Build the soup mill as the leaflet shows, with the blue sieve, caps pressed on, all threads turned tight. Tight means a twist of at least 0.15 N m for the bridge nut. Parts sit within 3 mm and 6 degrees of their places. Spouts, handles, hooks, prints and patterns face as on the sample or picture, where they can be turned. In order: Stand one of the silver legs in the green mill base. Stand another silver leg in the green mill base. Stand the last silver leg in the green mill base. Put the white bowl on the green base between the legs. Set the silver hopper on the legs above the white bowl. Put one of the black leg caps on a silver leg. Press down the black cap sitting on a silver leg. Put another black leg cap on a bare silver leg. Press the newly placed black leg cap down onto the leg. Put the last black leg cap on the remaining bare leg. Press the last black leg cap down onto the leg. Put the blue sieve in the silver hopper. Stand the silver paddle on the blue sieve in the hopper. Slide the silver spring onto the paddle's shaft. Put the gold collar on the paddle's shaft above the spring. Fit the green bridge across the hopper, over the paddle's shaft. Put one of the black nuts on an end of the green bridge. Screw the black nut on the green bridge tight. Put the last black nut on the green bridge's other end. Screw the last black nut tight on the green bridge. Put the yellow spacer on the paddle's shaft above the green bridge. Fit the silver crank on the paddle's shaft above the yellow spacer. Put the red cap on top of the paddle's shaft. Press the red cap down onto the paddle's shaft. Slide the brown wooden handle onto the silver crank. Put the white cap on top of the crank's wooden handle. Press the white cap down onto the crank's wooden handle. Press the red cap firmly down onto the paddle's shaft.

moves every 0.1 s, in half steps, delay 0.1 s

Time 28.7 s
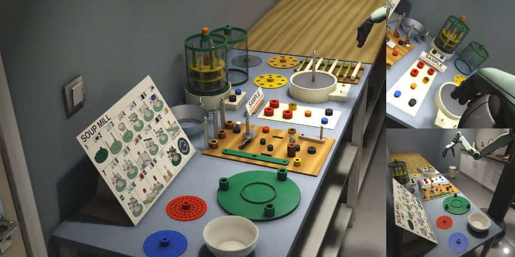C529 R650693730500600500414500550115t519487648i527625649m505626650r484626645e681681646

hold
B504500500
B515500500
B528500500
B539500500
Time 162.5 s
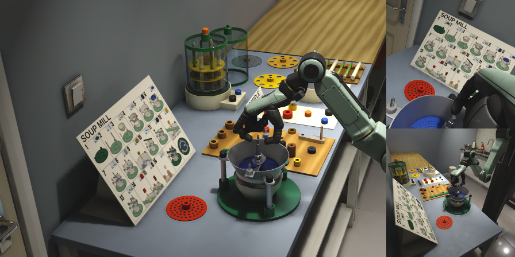C529 R534712617488598482406495535022t522527630i523582630m508553582r486549574e627718597

R535512583500492497500t500499499m500499504
R540536594502490499500t500501499i500501500m500499503r500500502
R540542594503490500500
R537542594504490499500
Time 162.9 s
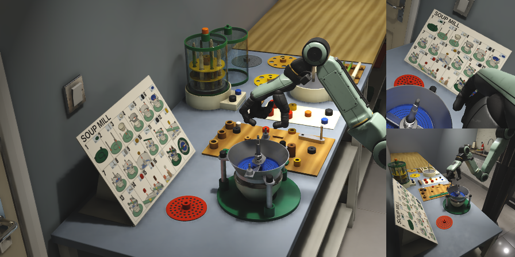C529 R541711633491598482404496529028t522523629i522589630m508552589r486548579e627717604

R537544589504490499500
R537546589504490499500
R538546591503490498500
R538546591504492499500
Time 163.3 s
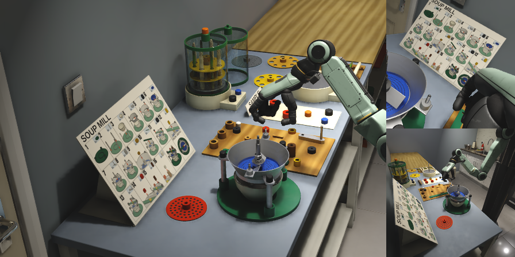C529 R550721654492598483402496520028t522523629i522589630m508552589r486549580e632717609

R537548589504492499500
R536550588504490499500
R536550588504490499500
R537550586504492499500
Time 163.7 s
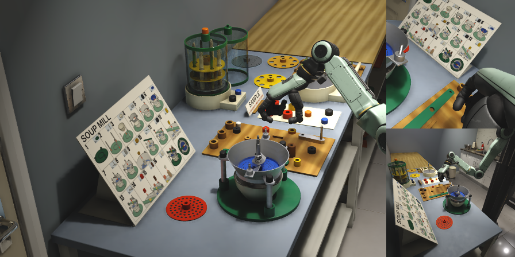C529 R559732674494599485401496513028t522523629i522589630m508552589r486549580e633715617

R537552586504492499500
R536554585504490499500
R533554580503490498500
R527552565503494498500
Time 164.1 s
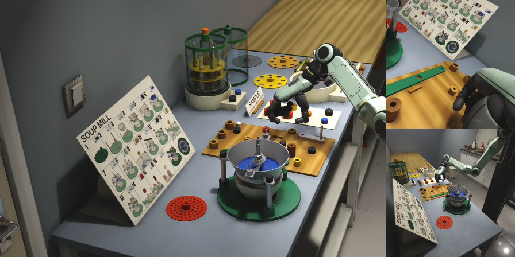C529 R567744693495599486400495505028t522523629i522589630m508552589r486549580e634711628

R520544545504496499500
R510524520
hold
R499500498
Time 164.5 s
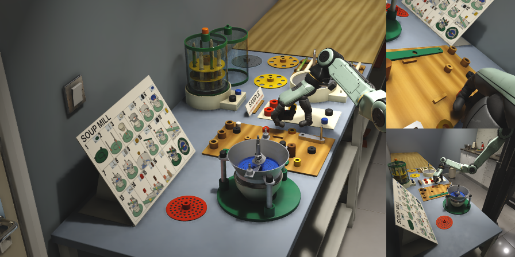C529 R572753704496599487400496501028t522523629i522589630m508552589r486549580e634707636

hold
Ri500498500
R500508500t500504500i500495500
R500516500500498500500
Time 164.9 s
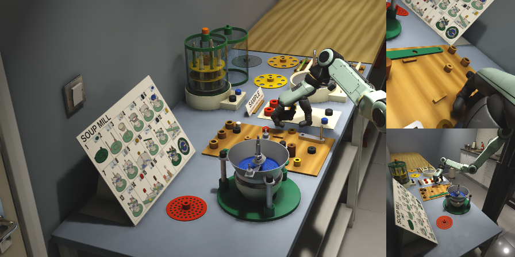C529 R572753704496599488400496501028t522523629i522589630m508552589r486549580e634707635

R500520500t500505500i500495500
R498520501t500504500i500495500
R499516498i500495500
R499510498t500503500i500495500
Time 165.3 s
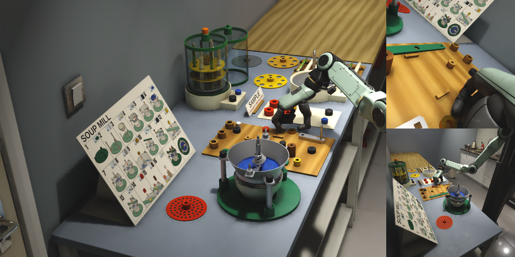C529 R572757704496599488400496500020t522528629i523582630m508552589r486549580e634707636

Rt500503500i500495500
Rt500503500i500495500
Rt500503500i500495500
Rt500499500i500499500
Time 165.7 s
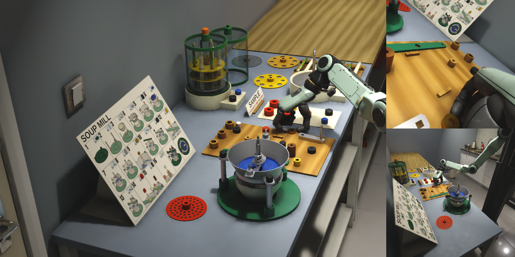C529 R572759704496599488400496500013t522532629i523577631m508552589r486549580e634707635

Rt501502499i501498499m500500498r500500498
Rm500499496r500500496
Rt501504499i501497499
Rm500500496r500500496
R500498500t500502499i500496498m500500496r500500497
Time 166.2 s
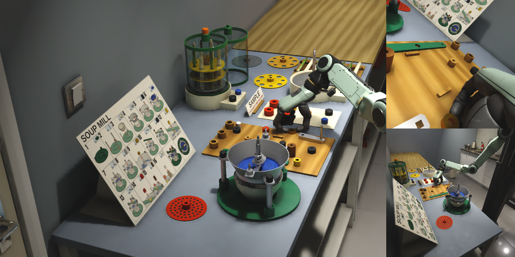C529 R572759704496599488400496500011t523533629i524576631m508551586r486549576e634707635

R500490500r500501497
R499478498m500501497r500501497
R495464489500502500500
R490454473
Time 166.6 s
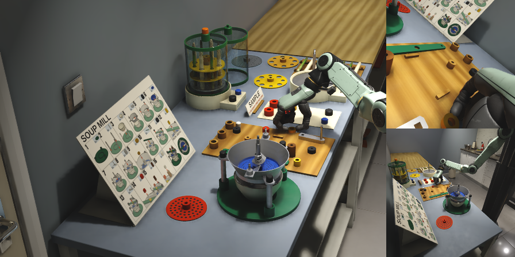C529 R571756704496599488400496500011t523534629i523576631m508552582r486549573e634708635

R481446452500504500500
R472440434
R468442424498504501500
R467444423498504501500
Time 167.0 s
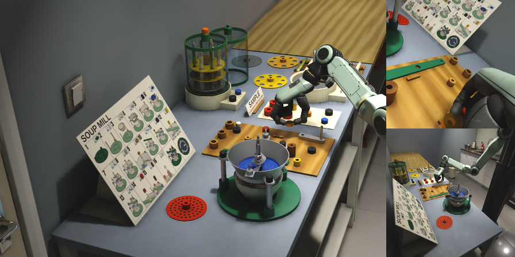C529 R567744694496599489400496503011t523534629i524576631m508553581r486550571e633711628

R466446421497504500500
R466446421497504500500
R467448420498504501500
R466448418500504500500
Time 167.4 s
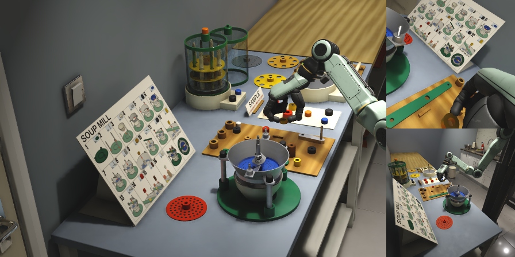C529 R560732676495599489400496507011t523534629i524576631m508553581r486550571e632714619

R466450418499504498500
R465450420497504500500
R465452420498504501500
R466454418498504501500
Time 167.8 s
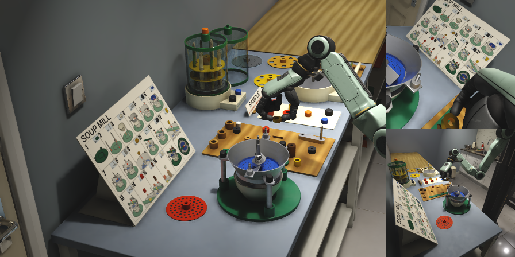C529 R552721658495599489401496510011t523534629i524576631m508553581r486550571e630716613

R465456417498504501500
R465456417498504501500
R464458415498504501500
R464462415498504501500
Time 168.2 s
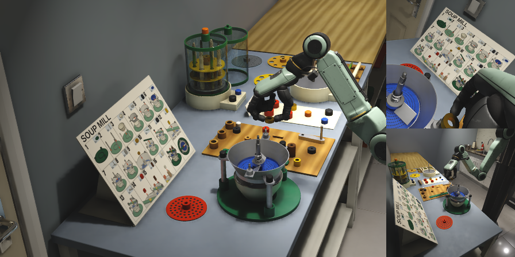C529 R544710640494599489401496514011t523534629i524576631m508553581r486550571e625716608

R464470415499504498500
R467478420
R475498441498502501500
R484514464t499501499m500500499r500501500
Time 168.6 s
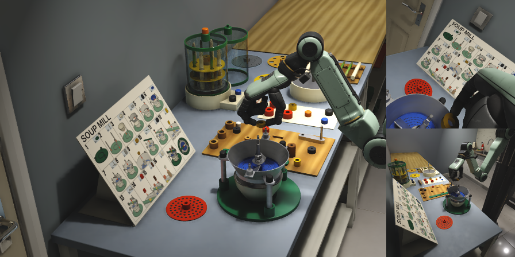C529 R536704621495599489401497517011t523534629i524576631m508553581r486550571e618715603

R494512485
hold
R500500500
hold
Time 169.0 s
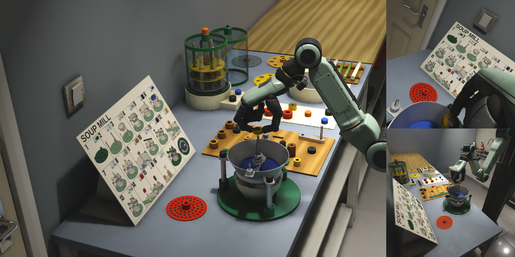C529 R534705616494599489402496518012t522533629i524576630m508553580r486550571e619715600

hold
hold
R503506500502502499500
R503512500
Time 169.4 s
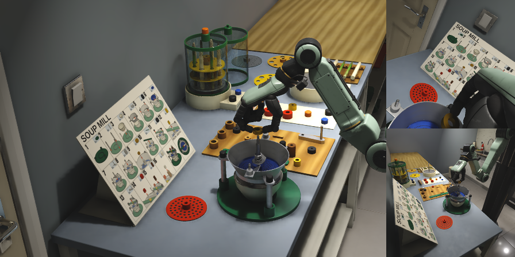C529 R534706616494599489402496517012t522533629i524576630m508553580r486551571e620716600

R500512500500500497500
R500512500
R500514500
R501518502
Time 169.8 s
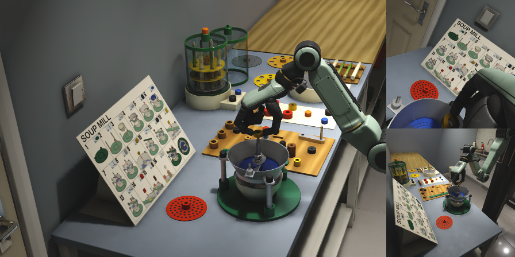C529 R534708616495599489402497518012t522533629i524576630m508553580r486551571e621716599

R501524502
R500530500
R500532500
R500534500
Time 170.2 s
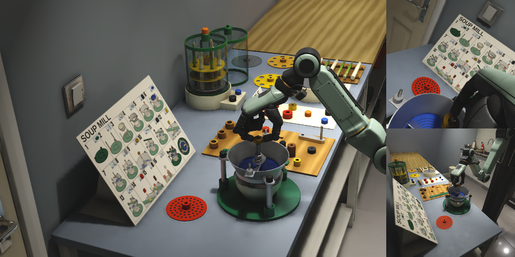C529 R534714616496599489402498518012t522533629i524576630m508553580r486551571e625717598

R500534500
R500528500501500502500
R502522499
R502516499
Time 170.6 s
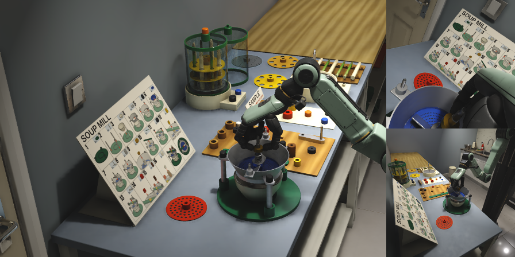C529 R534721616495599490402497518012t522533629i524576630m508553580r486551571e629719596

R500508500
hold
R500500500
R500500500
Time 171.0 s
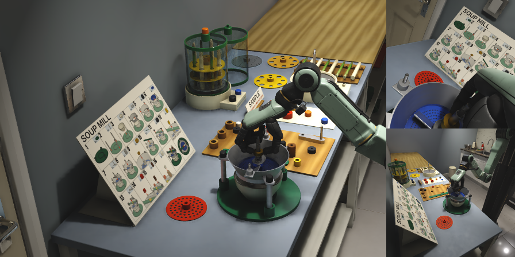C529 R534723616495599490402497518012t522533629i524576630m508553580r486551571e631719595

Rt499501500
Ri500499500
Rt500499500i500501500
hold
R500498500t501498499
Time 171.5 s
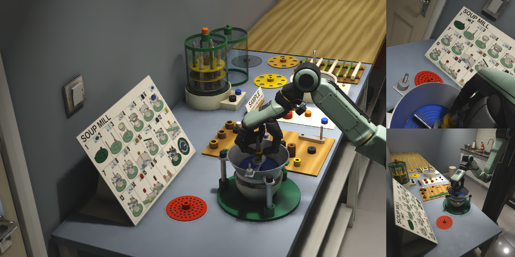C529 R534723616495599490402497518012t522533629i523577631m508553580r486551571e631719595

R500486500i500501500
R500470500t500496500i499503500
R500450500t500494500i499508499m500500503r500499502
R500436503t500492501i499510500m500500506r500498505
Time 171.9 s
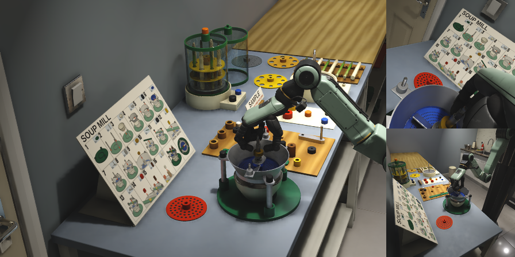C529 R534720616495599490402497518015t523531628i523578631m508553580r486551571e629719596

R500434514499490498500t499496500m500500507r500499506
R500442532499480498500t500499500m500500506r500499505
R501472553497472500500i500501500r500500504
R503504566496466498500
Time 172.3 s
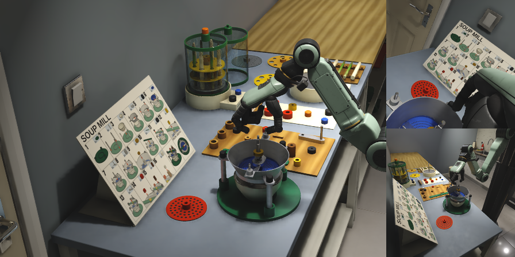C529 R534706619496599489401497511027t522524629i522588631m508552587r486549577e619715602

R503522569496464498500m500500501
R502528568497464500500
R502532565497464500500
R503536562499464498500
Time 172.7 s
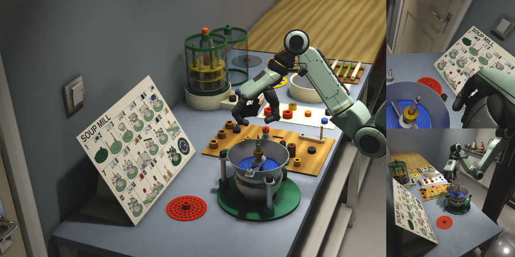C529 R535709634500599486401498483026t522525628i522588631m508552589r486549580e615711614

R501540560499466498500
R502542558497466500500
R502546555497464500500
R502550550499464498500
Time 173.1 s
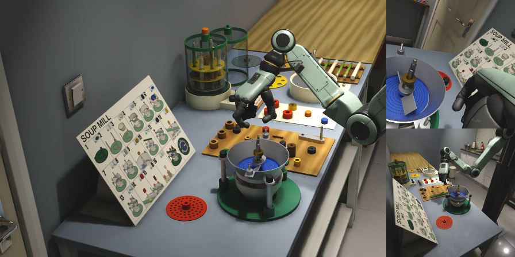C529 R536718648505599484410498457026t522525628i522588631m508552589r486549580e612706623

R501554546499464498500
R500558542500464500500
R500560537500466500500
R500560532499466498500
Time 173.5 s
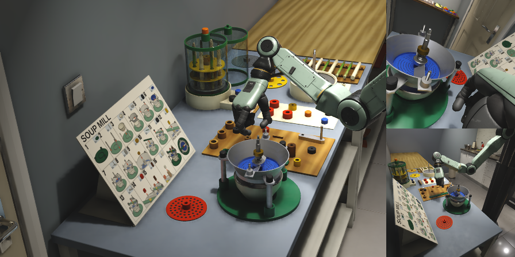C529 R536731658510598485426497433026t522525628i522588631m508552589r486549580e607700632

R500558524499468498500
R500556517500472500500
R498552511500474500500
R499548506500474500500
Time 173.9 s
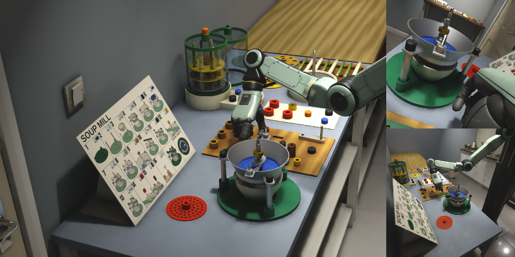C529 R537744664515598486444496417026t522525628i522588631m508552589r486549580e601691639

R498544504500476500500
R501528502500486500500
R500508500
hold
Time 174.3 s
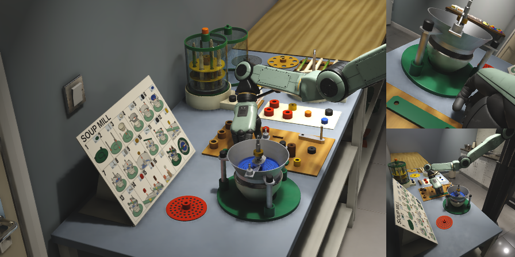C529 R537753665518598487459496409026t522525628i522588631m508552589r486549580e595683643

R500500500
hold
Rt500501500i500499500
R500506500t500504500i500495500
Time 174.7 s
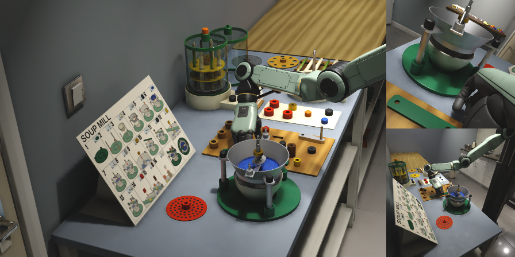C529 R537753665517598488459496409026t522525628i522588631m508552589r486549580e595683643

R502516499500498500500t500505500
R502520499i501495500
R500518500t500503500i501495500
R500516500i501495500
